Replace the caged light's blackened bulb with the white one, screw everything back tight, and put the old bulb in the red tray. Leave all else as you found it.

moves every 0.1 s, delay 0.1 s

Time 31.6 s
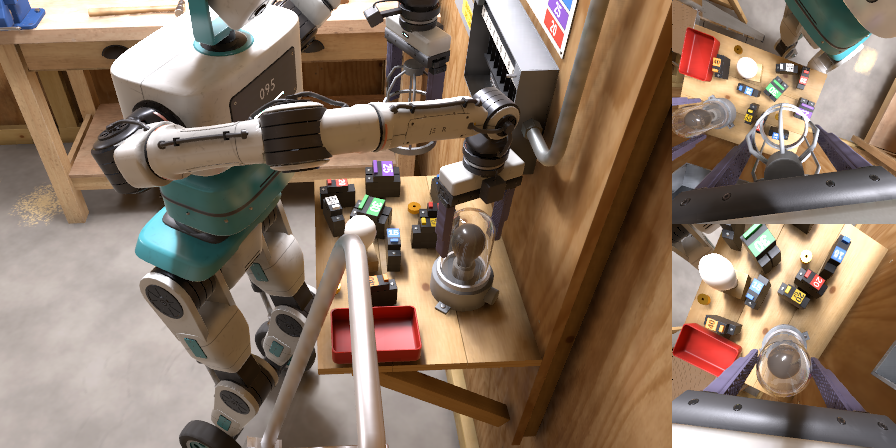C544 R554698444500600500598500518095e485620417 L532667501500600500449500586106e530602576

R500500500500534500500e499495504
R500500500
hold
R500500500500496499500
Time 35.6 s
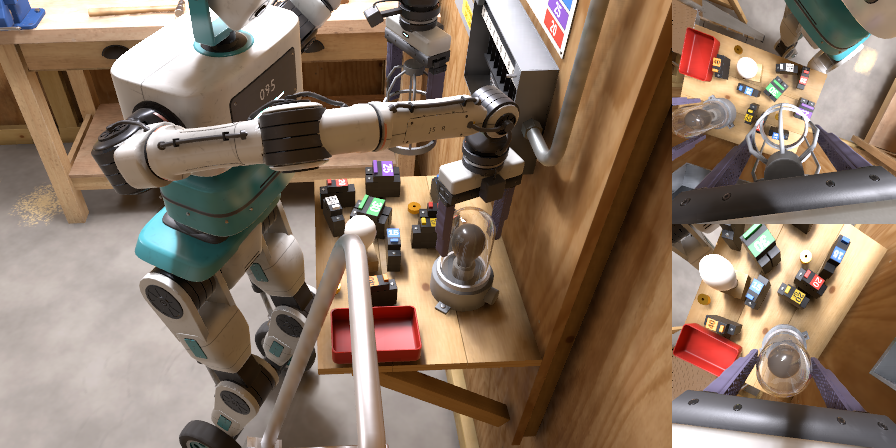C544 R554697444500600500598500518094e485620417 L532667501500600500449500586106e530602576

R500500500500534500500
R500500500500512500500
hold
hold
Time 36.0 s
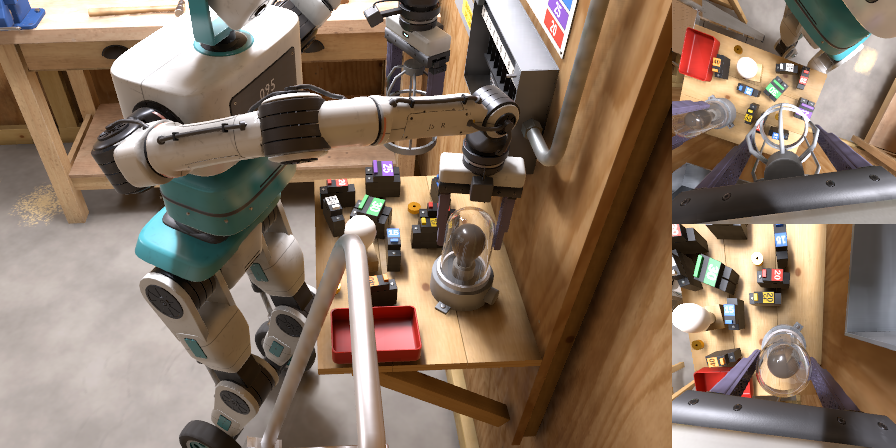C544 R554697444500600500599500488084e485618418 L532667501500600500449500586106e530602576

hold
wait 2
R500500499500475500500
R500499499500450500500e501506495
R500499499500442500500
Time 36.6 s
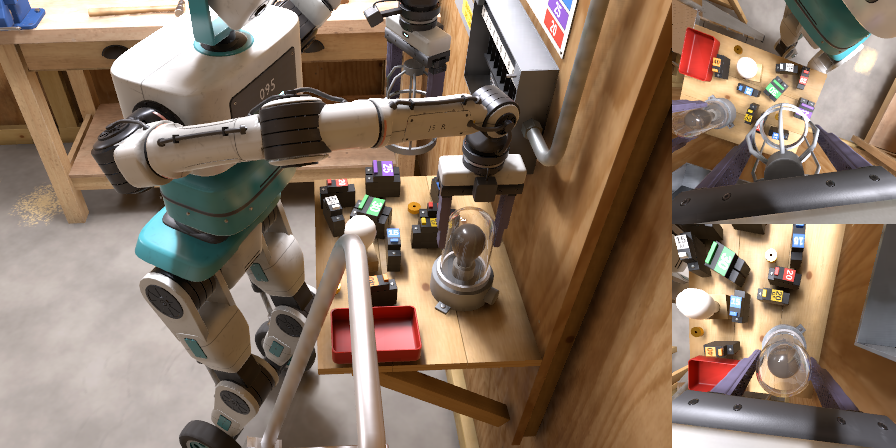C544 R554697444500600500597500525084e485620417 L532667501500600500449500586106e530602576

R500499499500442500500e501507495
R500499499500442500500
R500499499500442500500e501506496
R500499499500442500500
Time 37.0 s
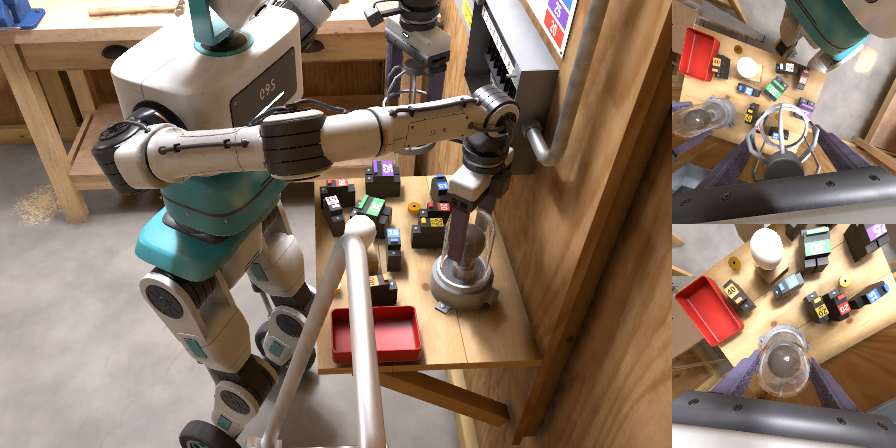C544 R554697444500600500542500591084e485623415 L532667501500600500449500586106e530602576

R500499499500442500500
R500499499500442500500e501505498
R500498499500442500500
R500498499500442500500
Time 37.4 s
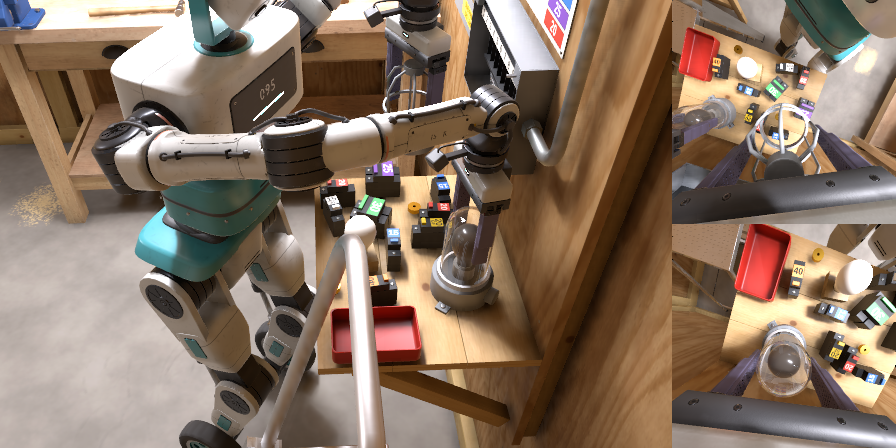C544 R554697444500600500456500590084e486626413 L532667501500600500449500586106e530602576

R500498499500446500500e501503499
R500497499500466500500
R500495500
hold
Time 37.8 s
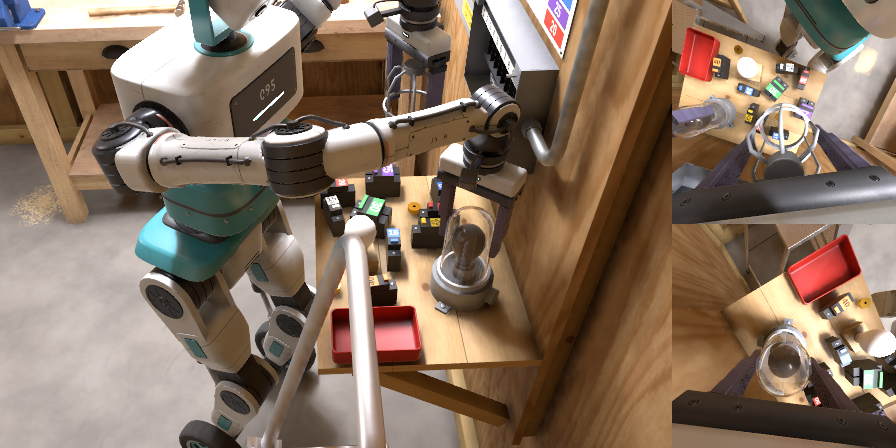C544 R554696444500600501417500556084e486627413 L532667501500600500449500586106e530602576

hold
R500499500500500500500
hold
R500498500500501500500
R500494500500509500500
R500488500500517500500
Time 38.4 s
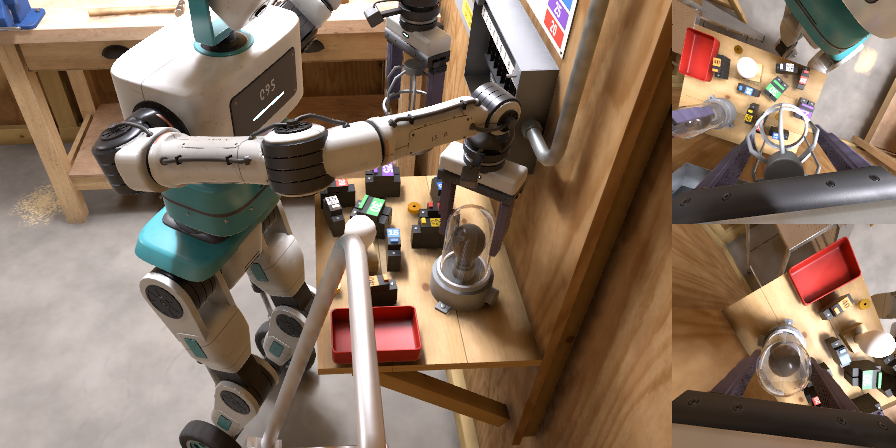C544 R554695444500600500419500558084e486626413 L532667501500600500449500586106e530602576

R499474501500517500500
R499460501500513500500
R499452499500512500500
R499453496500514500500e497478514
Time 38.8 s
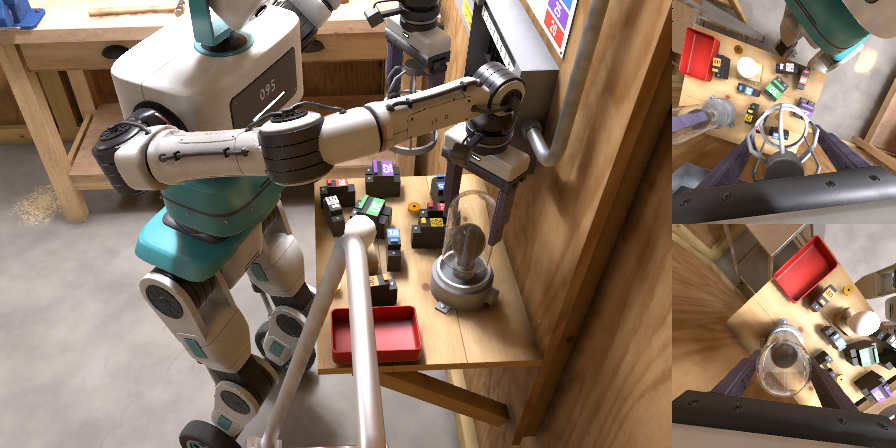C544 R554682444500600500435500576084e485620416 L532667501500600500449500586106e530602576

R497461485500520500500
R495472472500526500500
R492486458500531500500
R491499449500535500500
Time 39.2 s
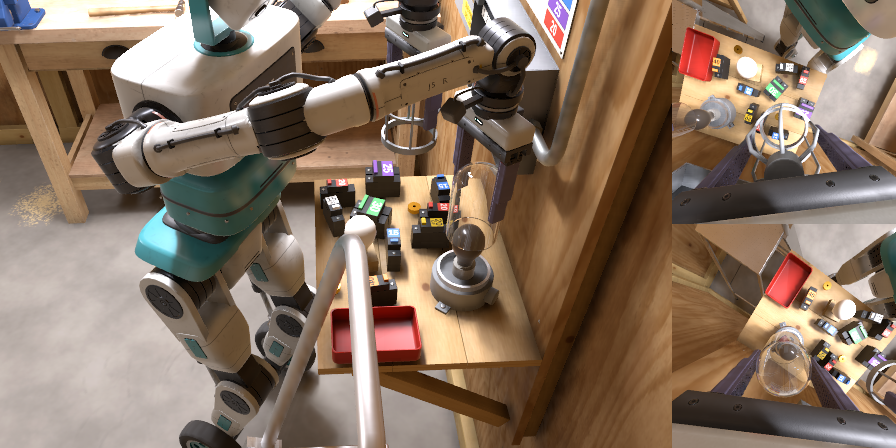C544 R553668438500600500458500591084e482615416 L532667501500600500449500586106e530602576

R491514453500531500500e486502472
R493526464500524501500e489507477
R496537480500514501500e494513481
R498546491499506500500e498516484
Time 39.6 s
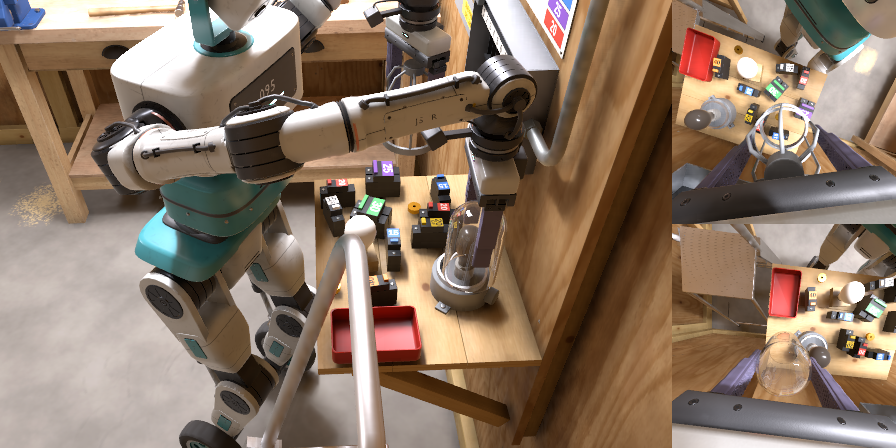C544 R550673418500600500503500600084e476616404 L532667500500600500449500586106e530602576

R499549497e500517488
R500548500500500500500e502519491
R500545501e503519493
R500539500e502517495
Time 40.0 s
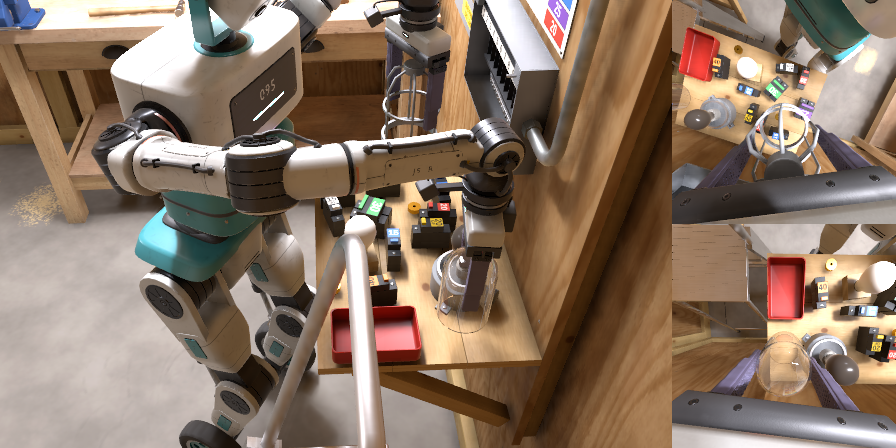C544 R549695416500600500508500600084e476624399 L532667501500600500449500586106e530602576

R500527500e501512497
R500516500
R500509500
R499507500
